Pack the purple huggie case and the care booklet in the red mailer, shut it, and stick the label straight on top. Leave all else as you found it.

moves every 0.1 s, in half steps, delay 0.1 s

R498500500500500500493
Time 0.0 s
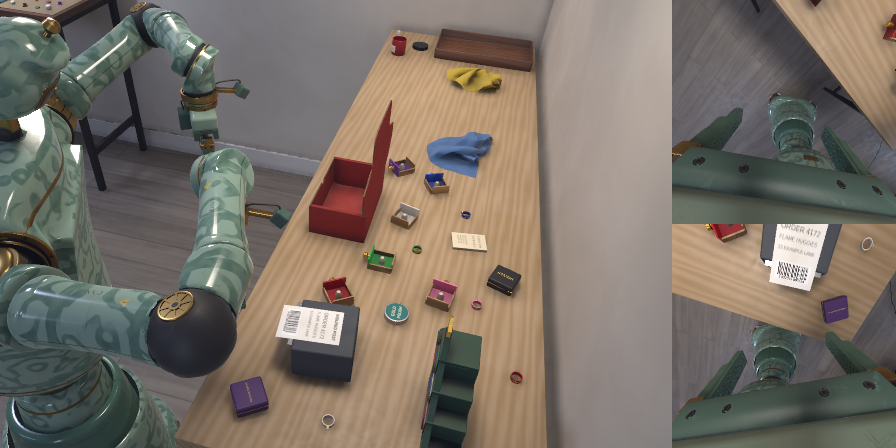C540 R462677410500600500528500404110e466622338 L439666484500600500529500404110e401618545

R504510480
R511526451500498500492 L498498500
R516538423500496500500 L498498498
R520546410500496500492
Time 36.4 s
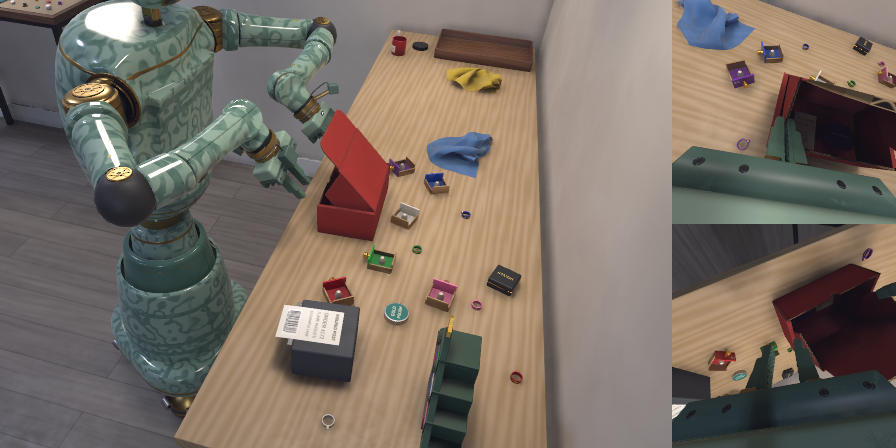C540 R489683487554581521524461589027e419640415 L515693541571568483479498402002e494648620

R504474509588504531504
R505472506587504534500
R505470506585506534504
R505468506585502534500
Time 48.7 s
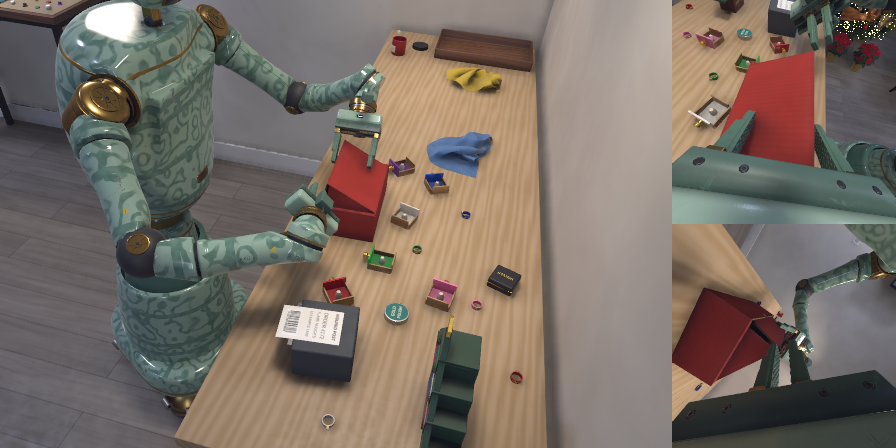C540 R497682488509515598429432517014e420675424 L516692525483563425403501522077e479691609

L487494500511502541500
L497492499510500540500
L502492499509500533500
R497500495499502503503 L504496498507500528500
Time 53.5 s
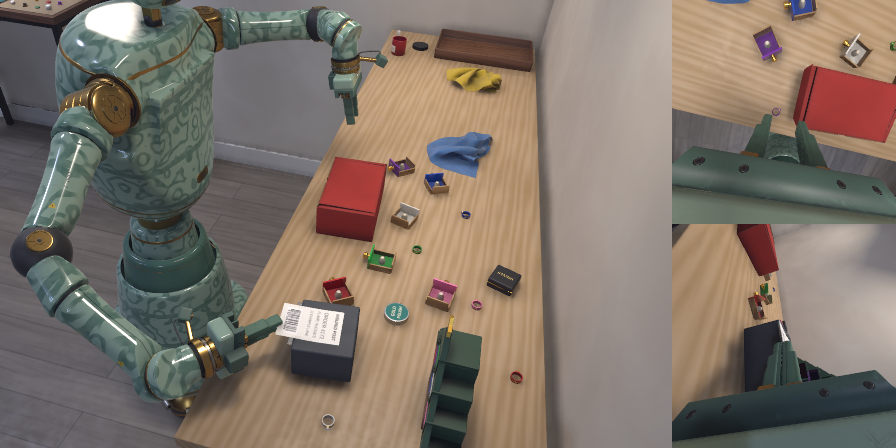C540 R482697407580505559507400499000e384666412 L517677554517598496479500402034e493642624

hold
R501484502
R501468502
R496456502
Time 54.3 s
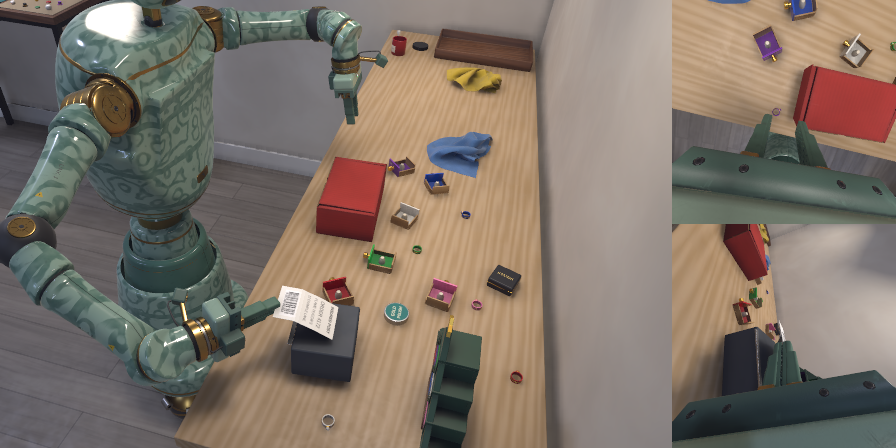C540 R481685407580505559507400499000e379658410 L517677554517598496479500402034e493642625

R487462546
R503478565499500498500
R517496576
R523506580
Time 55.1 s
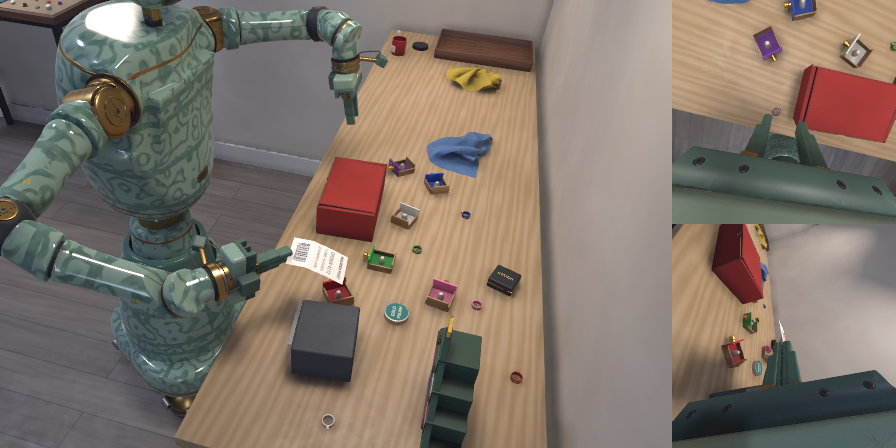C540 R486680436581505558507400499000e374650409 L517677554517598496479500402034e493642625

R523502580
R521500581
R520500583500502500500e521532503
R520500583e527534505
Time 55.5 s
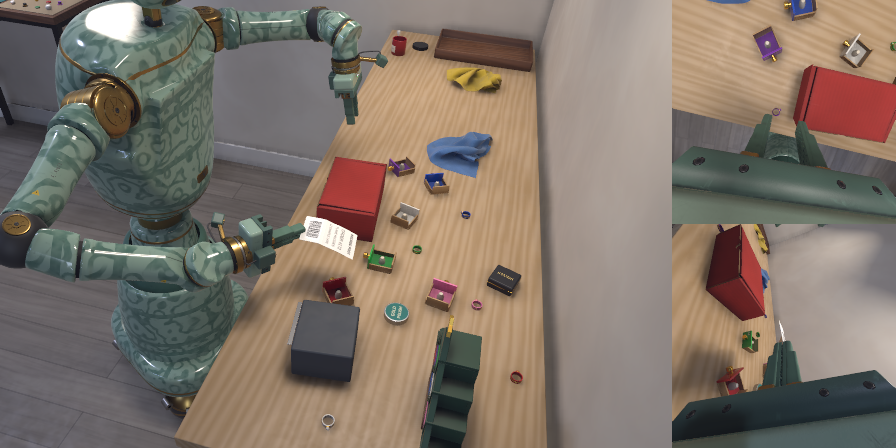C540 R491681454581505558507400499000e377657410 L517677554517598496479500402034e493642625

R519498582 L501498497
R519498582 L505500478
R519500582 L508502456
R519500582499502498500 L512502441
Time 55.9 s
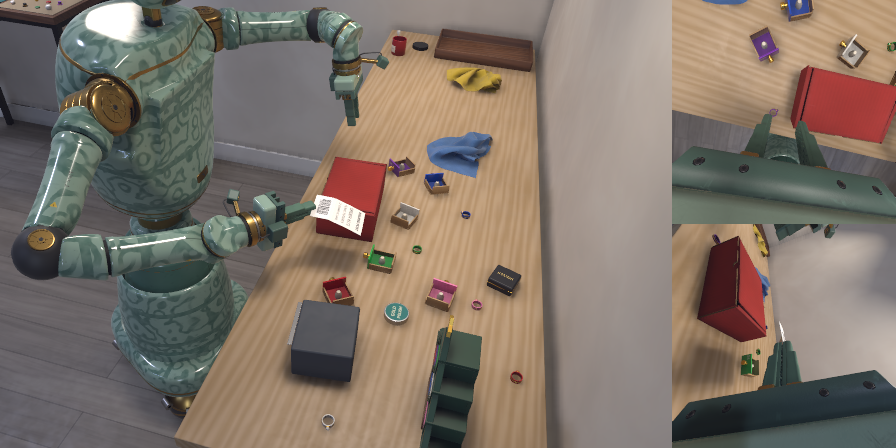C540 R496681472581505558507400499000e384665412 L518677551517598496479500402034e494642622

R519500582 L515502435e511504435
R518502583 L514502433e508506429
R519504582 L514502433500498500500e504504429
R519504582 L516502432e501502428
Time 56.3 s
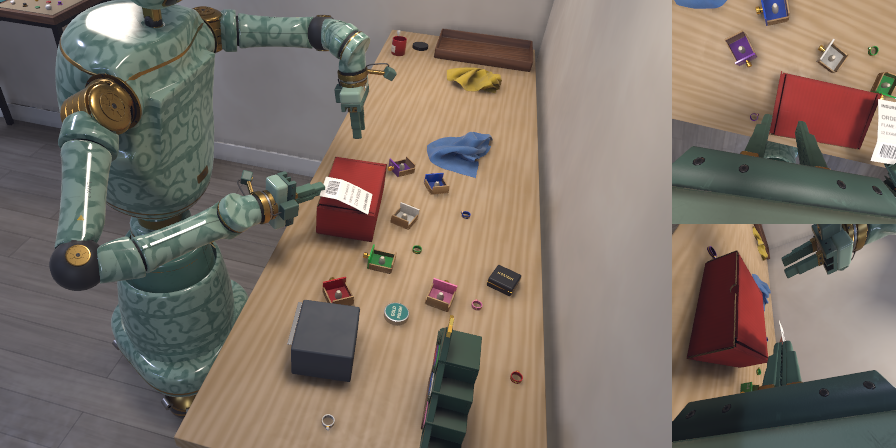C540 R500682490582505557507400499000e394676416 L522678537516599497479500402034e496642609

R518506583500502500500 L515502430e497502428
R518506583 L514502431e493500430
R518508578 L513500434499498498500e489502430
R514508566 L512500446
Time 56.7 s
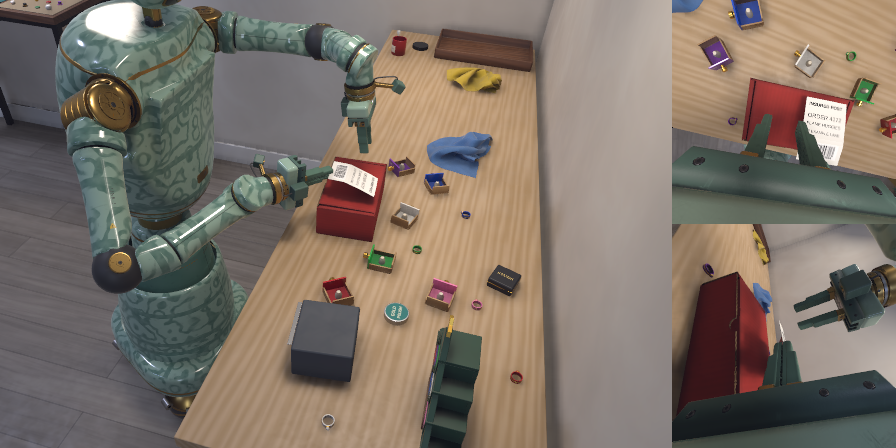C540 R505683508583505556506400499000e406687426 L525679522516599497480500402034e496642592

R509506551 L510500457
R506502530 L506500475
R502500514 L502500490
L501498497
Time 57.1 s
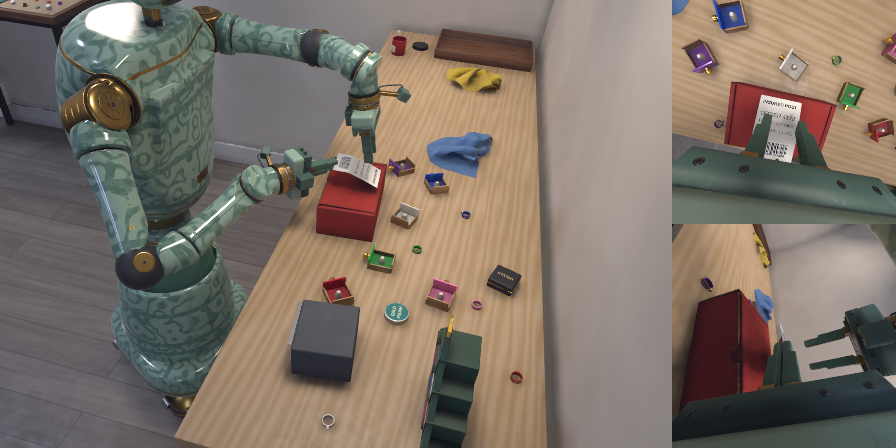C540 R507685518583505556507400499000e413693434 L527679514517599497481500402034e493642582

hold
hold
hold
R494502492501502502500 L498508501
R489508487502504504500 L496516500
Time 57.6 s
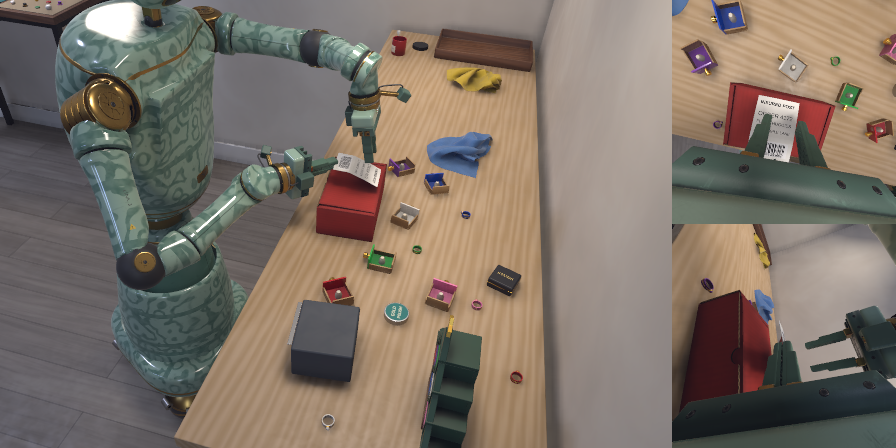C540 R507685518583505556507400499000e413693434 L527679514517599497481500402034e493642581

R491512491502504504500 L496520500
R496514495502502504500 L498522501
R497520499501500506500 L500528500
R496522502 L500532500
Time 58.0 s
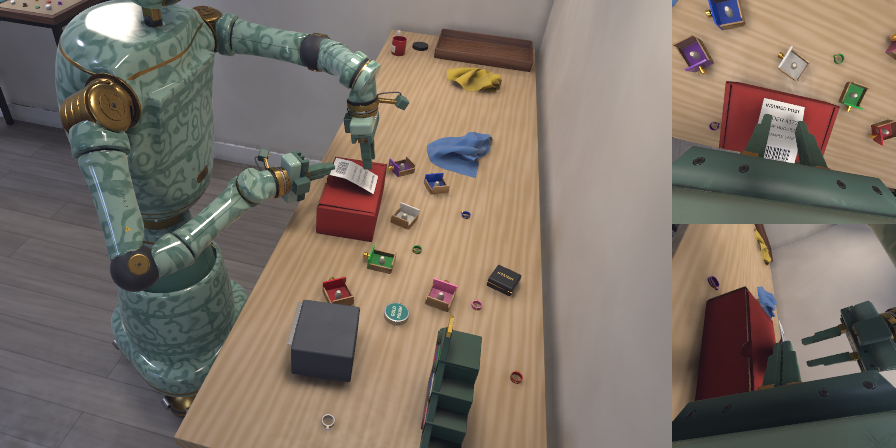C540 R505688516584507554510401498000e410694434 L527684514517598497481500402034e493645582

R495522503500500504500 L498534501
R495520503502500504500 L498536501
R496518502502500504500 L500536500
R496516500500500504500 L500534500
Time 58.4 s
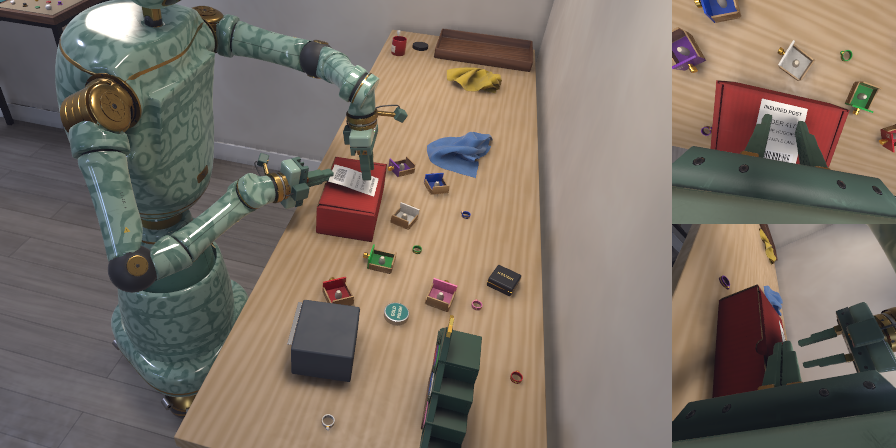C540 R504693516583510555513401497000e409696434 L527692514517599497481500402034e493649582

R497510499 L500528500
L498522501
L498512501
hold
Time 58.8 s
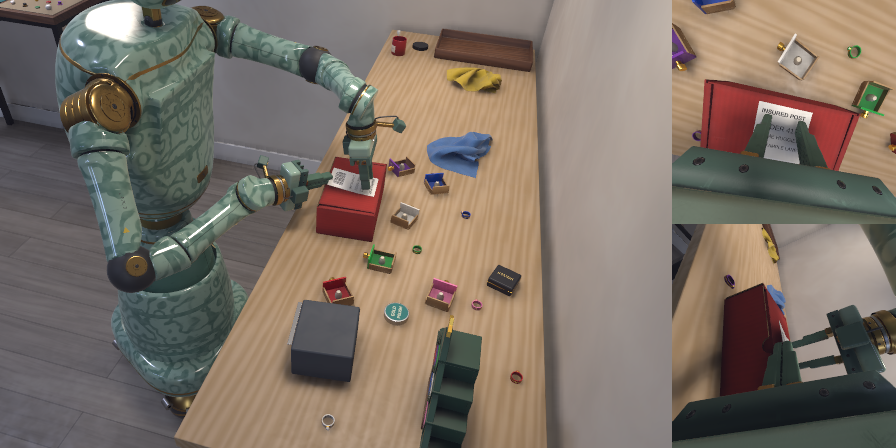C540 R504694516583511555515401497000e408696434 L527698514517599497481500402034e493653582

hold
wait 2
L500502500
L500504500
L500506500
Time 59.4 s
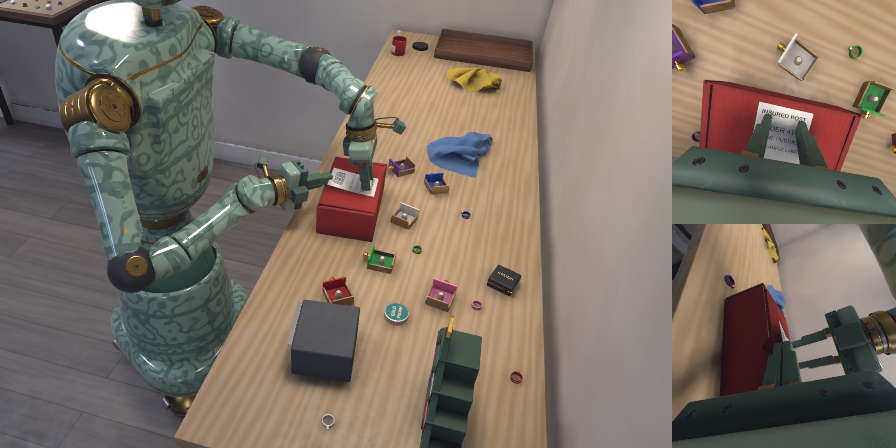C540 R504695516583511555515401497000e408696434 L527698514517598497481500402034e493654583

L500506500
hold
hold
L500506500
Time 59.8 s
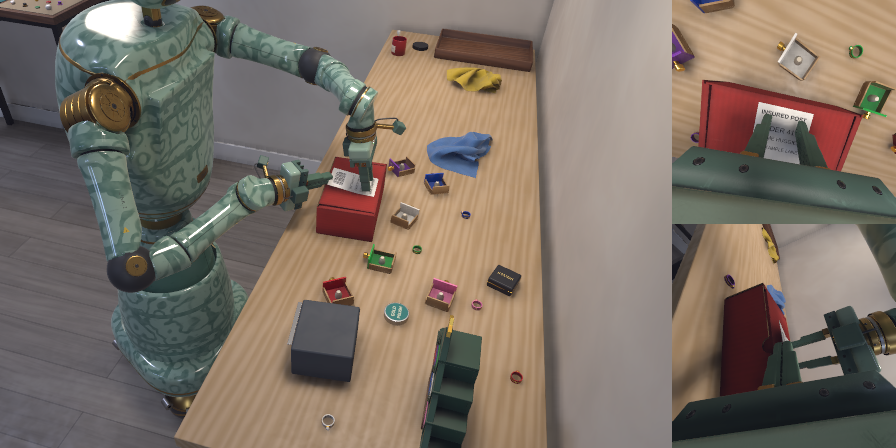C540 R504694516583511555515401497000e409696434 L527699514517598497481500402034e493654582

hold
hold
hold
R498496501500500500515
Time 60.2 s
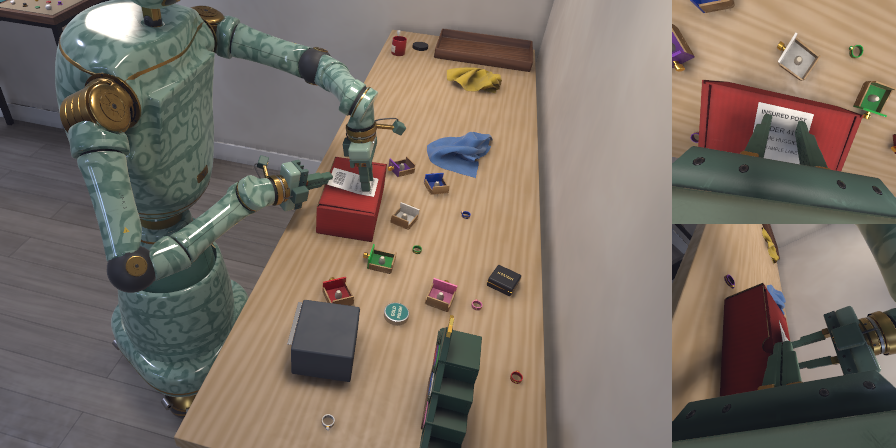C540 R504694516583511555515401497000e408696434 L527699514517599497481500402034e493654582

R498492501
R498488501
R489492496
R480496490
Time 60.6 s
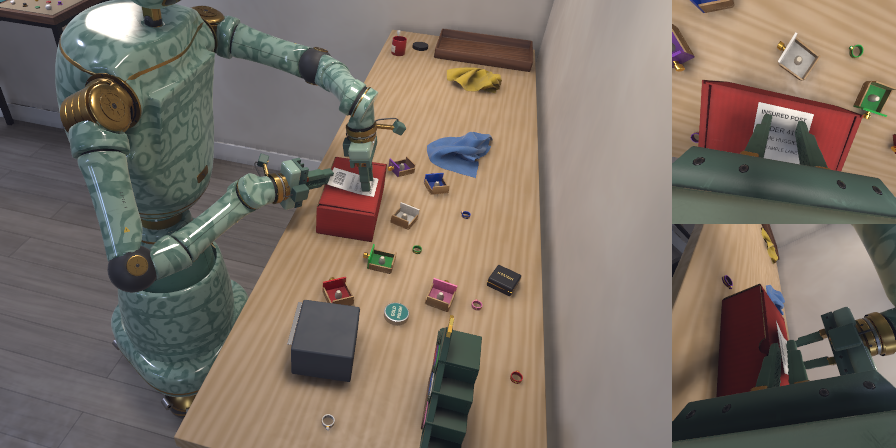C540 R504693516583511555515401497015e409695434 L527699514517599497481500402034e493654582

R468500480
R462498472501500502500
R460490473
R463482474500500500508 L500504500
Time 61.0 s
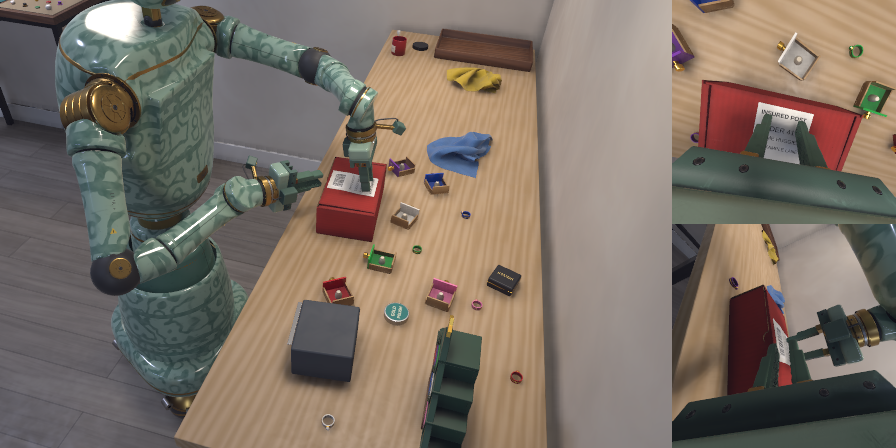C540 R497692511583511555515401497015e403694430 L527699514517598497481500402034e493654582

R467474465 L498494501
R471470454500500500513 L490486503
R476466445 L466488508
R479464443500500500513 L448498512
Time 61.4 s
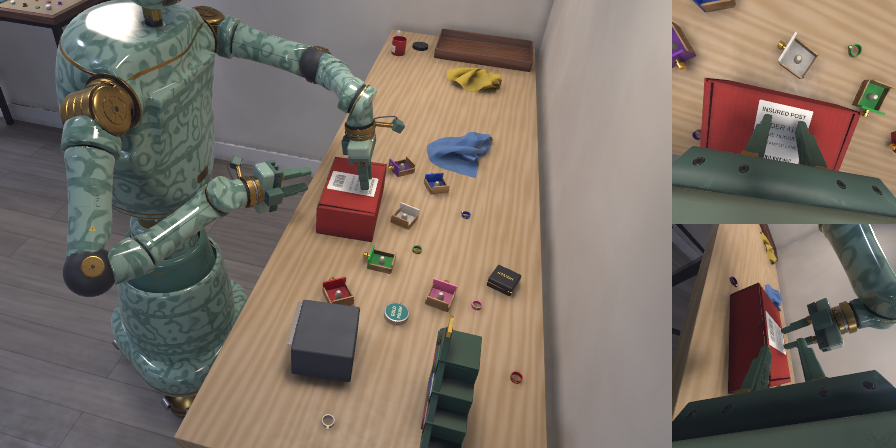C540 R490687503583511554516401497036e394687423 L525697514517598497481500402034e493654583

R484464443 L459508511
R486466443500500500511 L480516505
R487468444 L494514501
R487470451502500499506 L496510500
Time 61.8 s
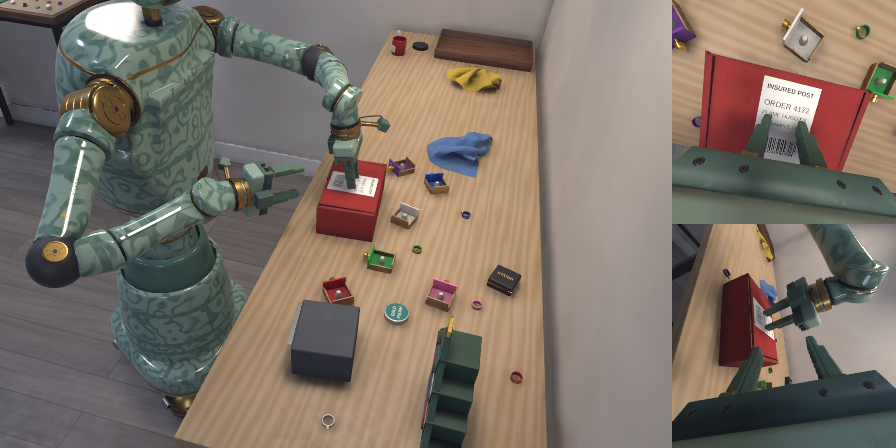C540 R486679490583512555516401497060e386673414 L518699516518598497481500402034e494654587

R490474460
R492482469 L496508500
R496490482 L494498501
L486490502
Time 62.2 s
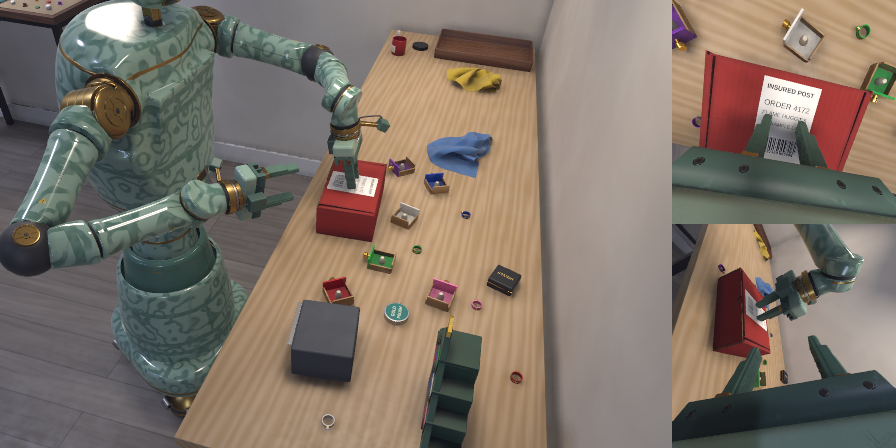C540 R484674482583511555515401497066e379662411 L518699516518598497481500402034e494654587

R500498500 L464490508
L446498513
L456508510
L478516504
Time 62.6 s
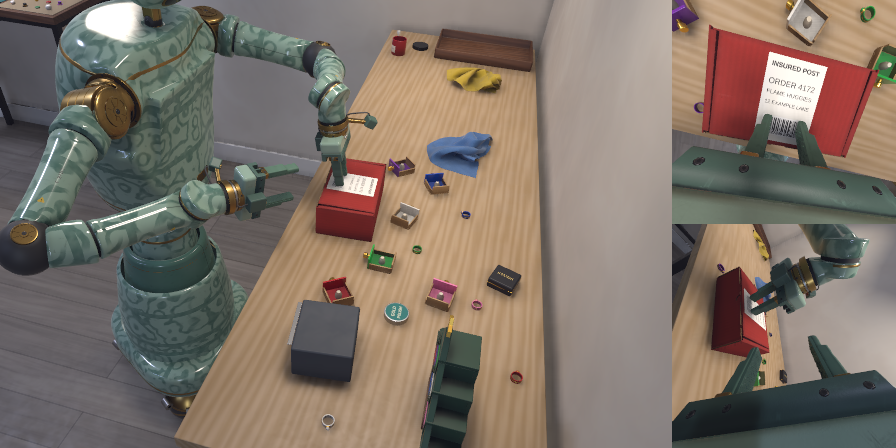C540 R484674482583511555515401496066e379662411 L510698517517598497481500402034e495653590

L494514501
hold
hold
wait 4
R502498499
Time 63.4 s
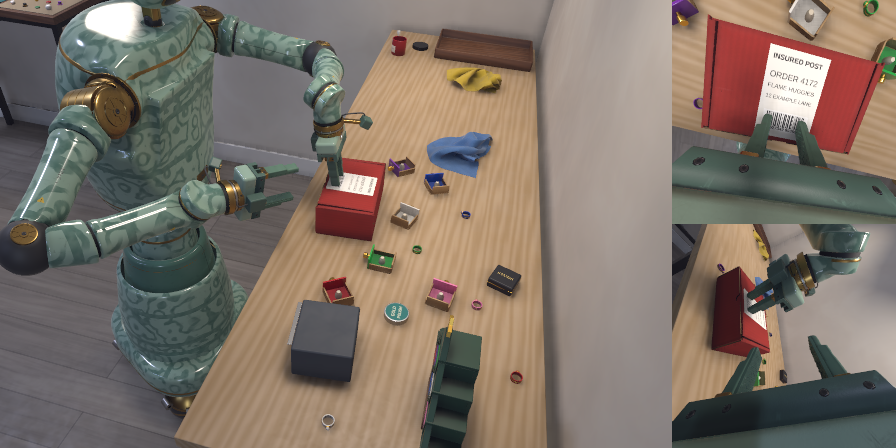C540 R484674482583511555515401496066e379662411 L509698518518598497481500402034e495653591

hold
hold
hold
L496488502
L496460506501500502508e504478505
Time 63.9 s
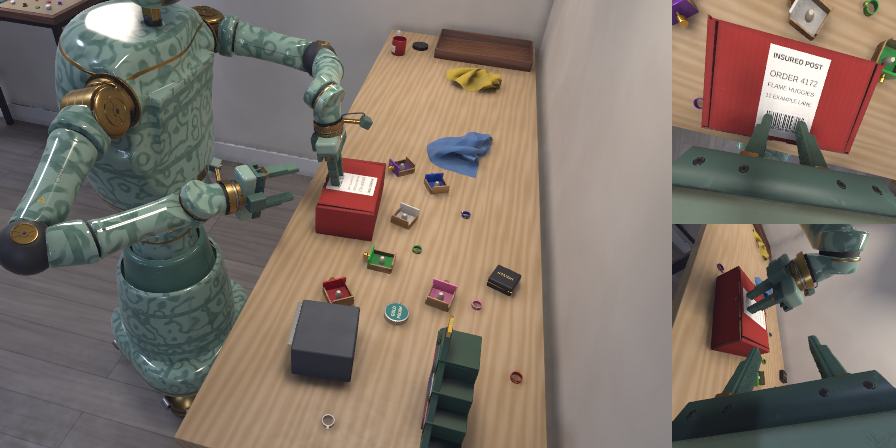C540 R484674482583511555515401496066e379662411 L509698518518598497481500402034e495653591

L500438529
L499432554500500500510
L501438571
L502446577500500500508
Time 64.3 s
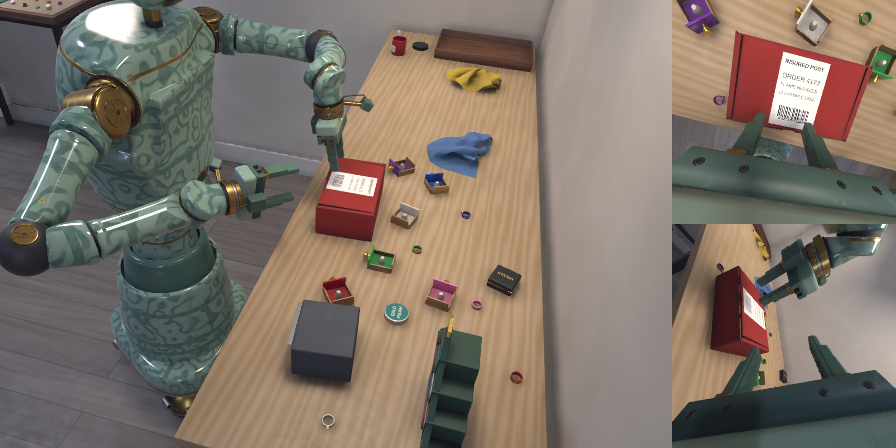C540 R484674481583511555515401496066e379662411 L508687523517598497481500402052e496646596

L501452575
L501456571501500502506e495476567
L502464559
L502472546
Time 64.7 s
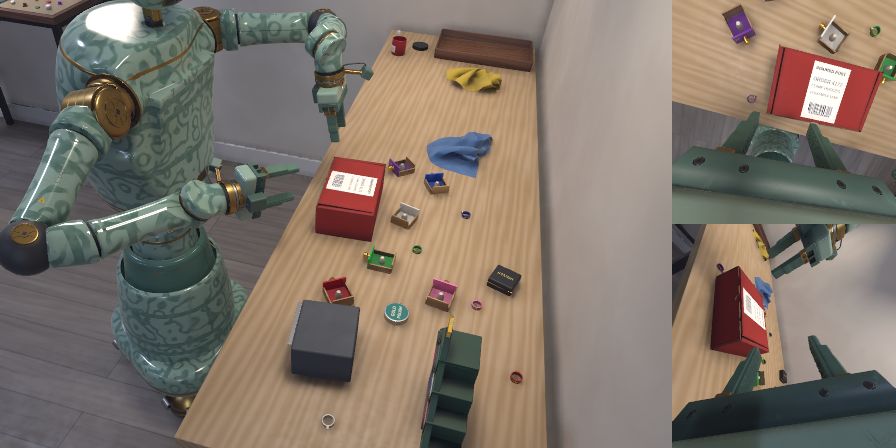C540 R484674481583511555515401496066e379662411 L509677539518598496481500402066e496639612

L501484526
hold
L498498501
hold
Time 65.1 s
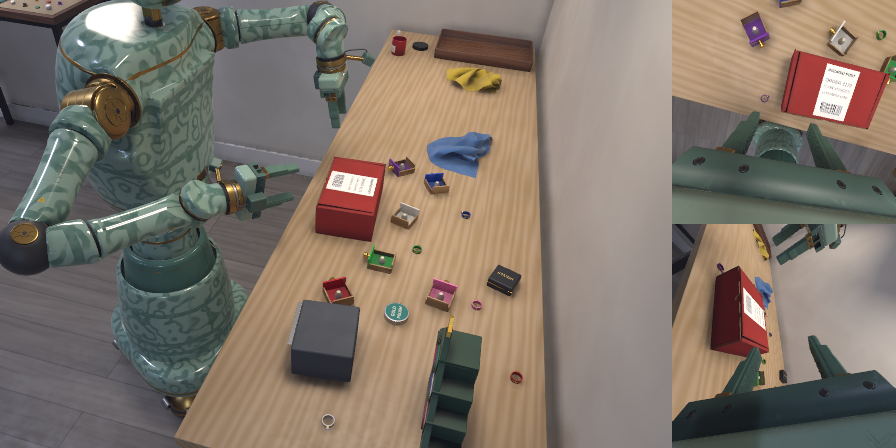C540 R484674482583511555515401496066e379662411 L509673546517598497481500402066e495636617

hold
L500500500
hold
hold
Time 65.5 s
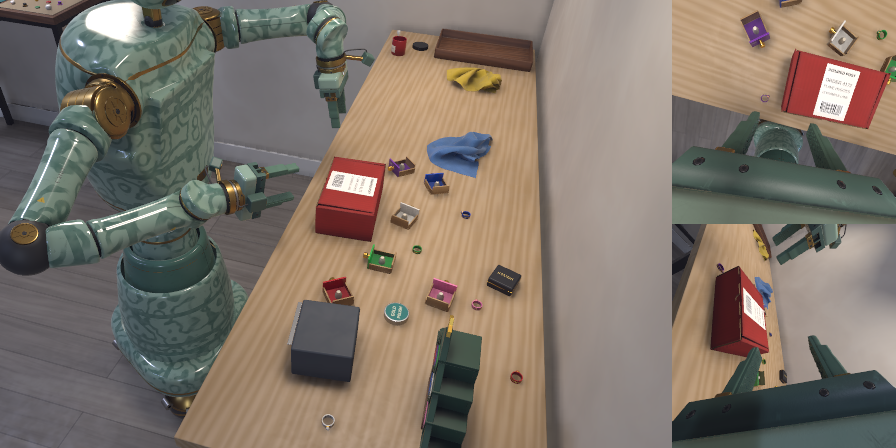C540 R484674482583511555515401496066e379662411 L509673546517598497481500402066e495636617

hold
hold
hold
hold
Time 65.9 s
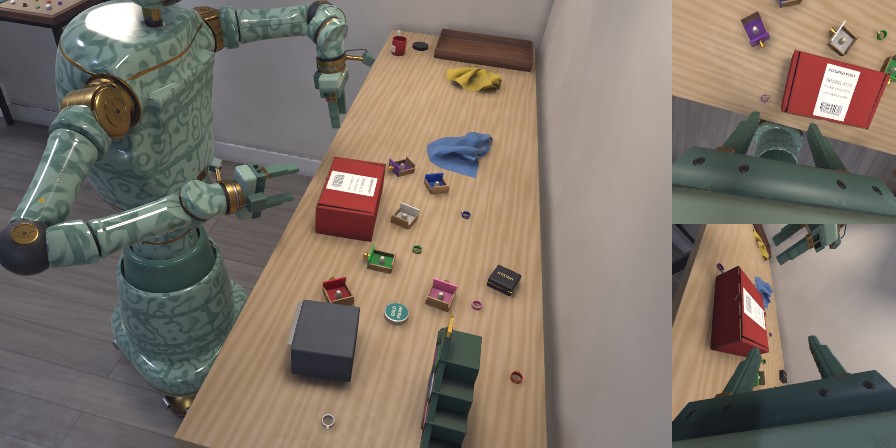C540 R484674482583511555515401496066e379662411 L509673546517598497481500402066e495636617

done
